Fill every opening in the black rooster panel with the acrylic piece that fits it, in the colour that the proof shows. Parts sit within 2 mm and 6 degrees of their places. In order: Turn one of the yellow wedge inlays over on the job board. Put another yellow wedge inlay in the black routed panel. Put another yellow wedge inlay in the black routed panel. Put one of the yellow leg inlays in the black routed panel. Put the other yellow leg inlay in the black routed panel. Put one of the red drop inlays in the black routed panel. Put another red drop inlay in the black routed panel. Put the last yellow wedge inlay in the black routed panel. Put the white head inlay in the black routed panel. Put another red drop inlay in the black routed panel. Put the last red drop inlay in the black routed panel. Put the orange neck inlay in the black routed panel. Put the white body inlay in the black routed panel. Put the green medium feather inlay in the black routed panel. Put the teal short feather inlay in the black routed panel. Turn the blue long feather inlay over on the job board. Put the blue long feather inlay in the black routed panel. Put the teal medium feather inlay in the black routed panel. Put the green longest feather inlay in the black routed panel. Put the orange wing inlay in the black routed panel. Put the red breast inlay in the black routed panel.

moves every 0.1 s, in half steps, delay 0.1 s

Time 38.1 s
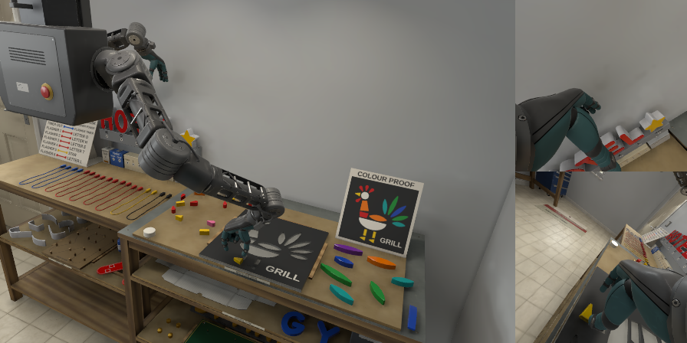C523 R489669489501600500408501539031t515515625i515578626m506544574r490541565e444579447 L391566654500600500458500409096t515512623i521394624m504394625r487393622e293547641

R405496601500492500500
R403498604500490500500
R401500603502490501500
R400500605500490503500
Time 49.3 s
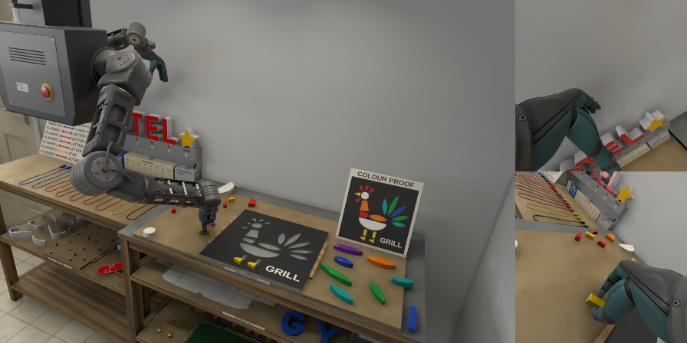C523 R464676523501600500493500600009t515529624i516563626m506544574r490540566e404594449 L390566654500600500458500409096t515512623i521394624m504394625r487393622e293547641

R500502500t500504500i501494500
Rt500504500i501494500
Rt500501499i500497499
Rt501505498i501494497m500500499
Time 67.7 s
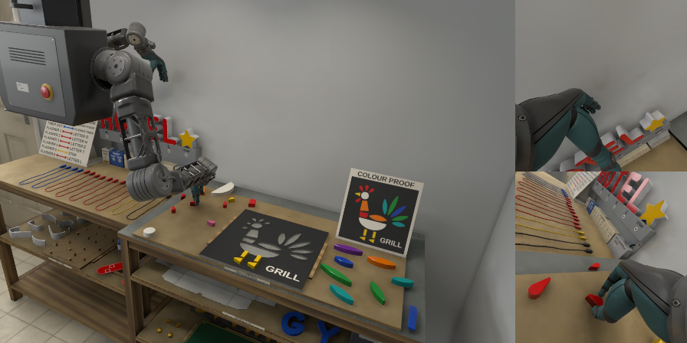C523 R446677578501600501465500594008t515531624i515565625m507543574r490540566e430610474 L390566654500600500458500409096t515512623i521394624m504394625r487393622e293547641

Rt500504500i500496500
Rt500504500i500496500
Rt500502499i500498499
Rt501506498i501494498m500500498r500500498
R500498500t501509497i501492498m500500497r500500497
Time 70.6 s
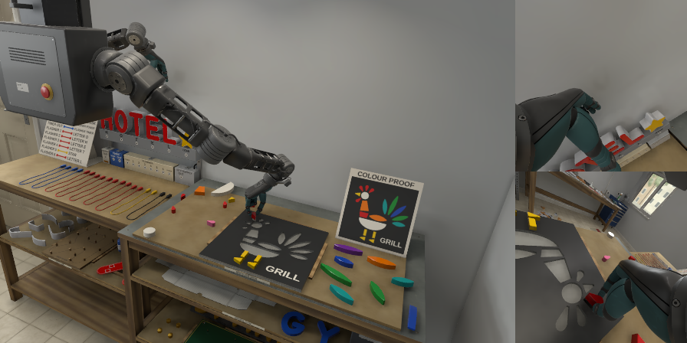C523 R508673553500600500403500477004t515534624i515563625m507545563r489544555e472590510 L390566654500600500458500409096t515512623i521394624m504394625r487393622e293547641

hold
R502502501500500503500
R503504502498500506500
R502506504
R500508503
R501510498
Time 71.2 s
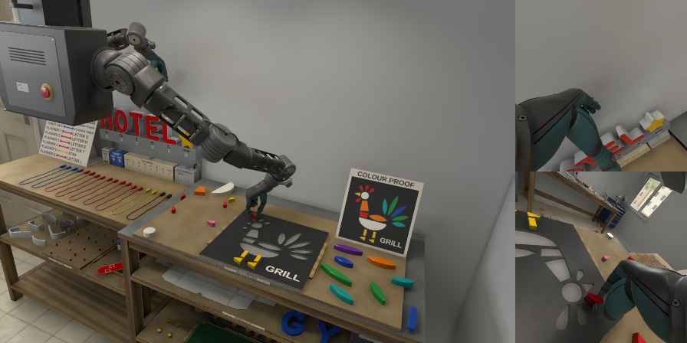C523 R509674554498600499403497477004t515534624i515563625m507545563r489544555e472590514 L390566654500600500458500409096t515512623i521394624m504394625r487393622e293547641

R501508498
hold
R500502500
hold
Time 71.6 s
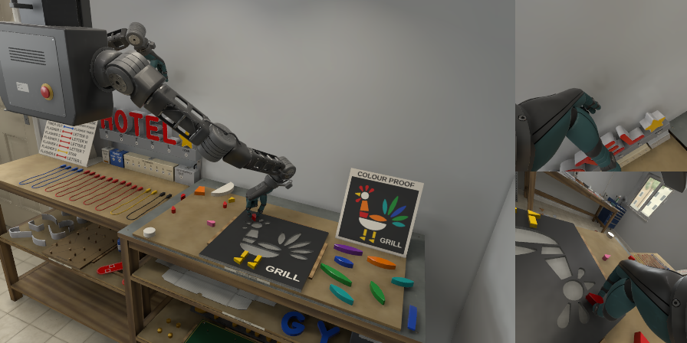C523 R509676553498600499403497477004t515534624i515563625m507545563r489544555e472590515 L390566654500600500458500409096t515512623i521394624m504394625r487393622e293547641

hold
hold
R500502500500502500500t500506498i501493498
Rt500502499i500498499
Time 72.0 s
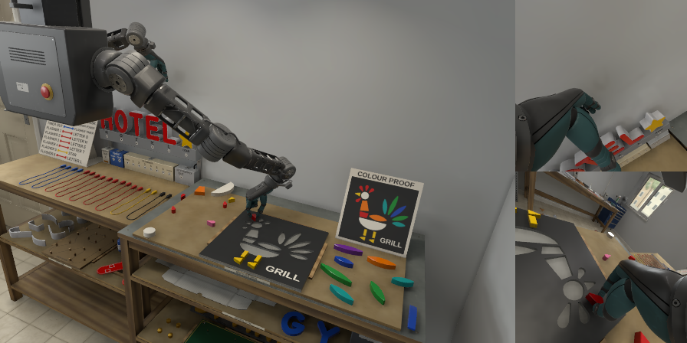C523 R509676554498600499403498477004t515534624i515563625m507545563r489544555e472590515 L390566654500600500458500409096t515512623i521394624m504394625r487393622e293547641

Rt500499500i500501500
Rt500497500i500503500
R500498500t500495500i500505500
R500494500t500485500i500513500m500499505r500498504
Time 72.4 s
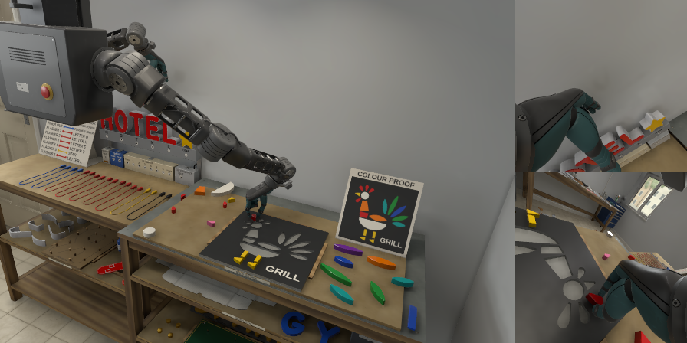C523 R509676554498600499403498478009t515531624i515566625m507545563r489544555e472590515 L390566654500600500458500409096t515512623i521394624m504394625r487393622e293547641

R498488499t500487500i500510500m500498507r500499505
R497482500m499498507r501499505
R492476504500506500500i500501500m499500506r501499505
R479472511500518500500m500501504r500499505
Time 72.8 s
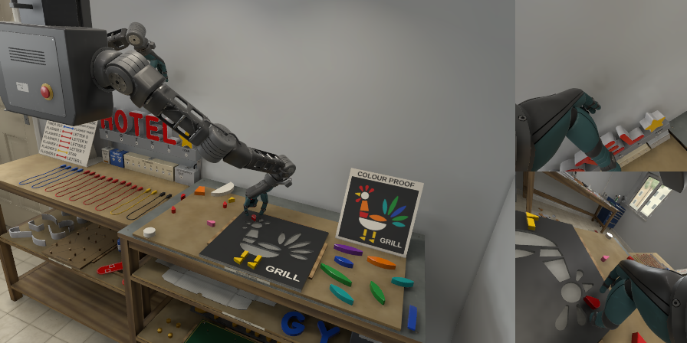C523 R508673554498600499402498478025t515519624i515576625m506542570r490542561e472590513 L390566654500600500458500409096t515512623i521394624m504394625r487393622e293547641

R445476528500542500500m500501503r500499504
R410482546500564500500
R386492558500582500500r500499501
R375498565502592501500
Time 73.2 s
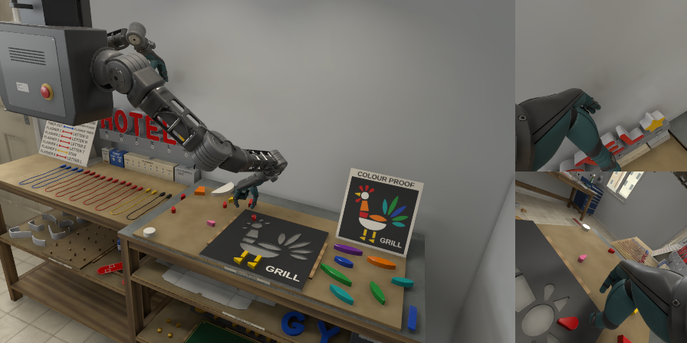C523 R492668562499600499402499519027t515518624i515576625m506543574r490541566e467594496 L390566654500600500458500409096t515512623i521394624m504394625r487393622e293547641

R368502567502598501500
R367502569500598500500
R367502569500598500500e403544436
R370502568501596498500e388550455
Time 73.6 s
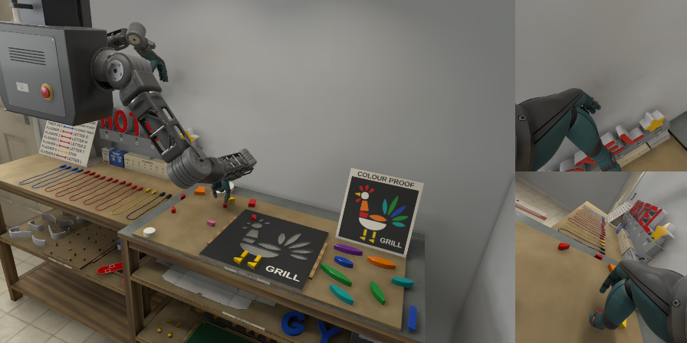C523 R466668576499600499436500576027t515518624i515576625m506543574r490540566e451602480 L390566654500600500458500409096t515512623i521394624m504394625r487393622e293547641

R372502565501590498500e372556475
R379500563501584498500e353558499
R388502562501580498500e337554520
R390506559501578498500e343540532
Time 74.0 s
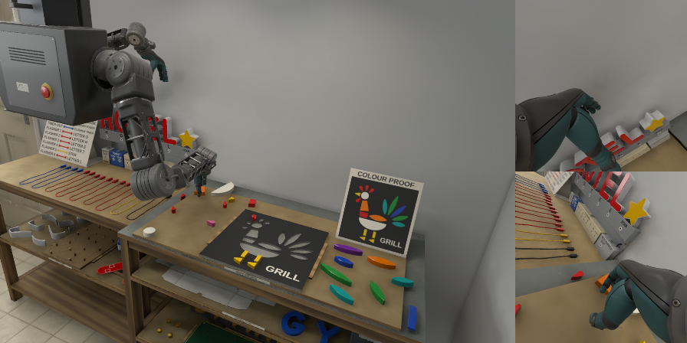C523 R442669588500600500491500600027t515518624i515576625m506543574r490540566e423614480 L390566654500600500458500409096t515512623i521394624m504394625r487393622e293547641

R410512549501564498500e384522531
R442516531501540498500e440510521
R476518514501520498500e484504510
R492518504e509500502
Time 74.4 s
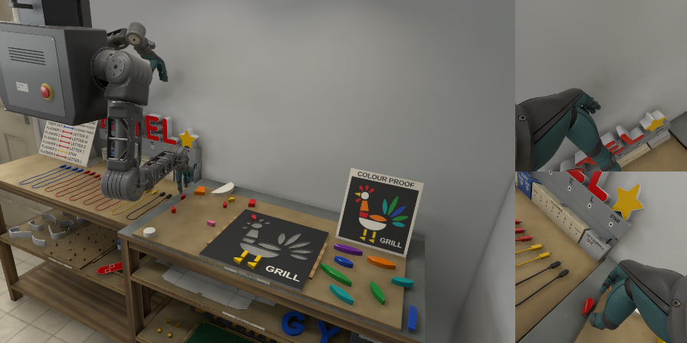C523 R430672595501600501524499597027t515518624i515576625m506543574r490540566e407617484 L390566654500600500458500409096t515512623i521394624m504394625r487393622e293547641

R497514500e521498499
R500510500e524498499
R501506498e518500499
Re510500500
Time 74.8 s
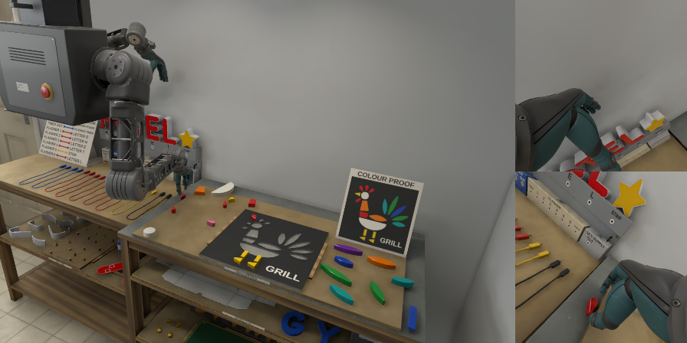C523 R429674596501600501525499597027t515518624i515576625m506543574r490540566e411616484 L390566654500600500458500409096t515512623i521394624m504394625r487393622e293547641

hold
R500500500
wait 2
R500512500497502500500e508500503
R499522502e513500506
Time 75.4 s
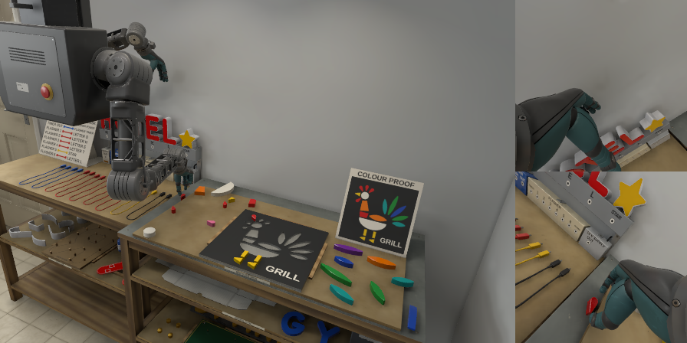C523 R429675596501600501525499597027t515518624i515576625m506543574r490540566e412616484 L390566654500600500458500409096t515512623i521394624m504394625r487393622e293547641

R500526503e518500504
R502522501e519500502
R501518498
R500512500
